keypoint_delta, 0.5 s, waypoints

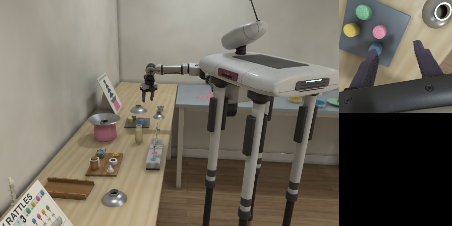R -136 626 1942, -11 98 15, 80 -1 60, 54. Base. Camera 793, 1 35 94, 100 -2 0

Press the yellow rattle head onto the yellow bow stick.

R389579442474481565488482542 B500500500
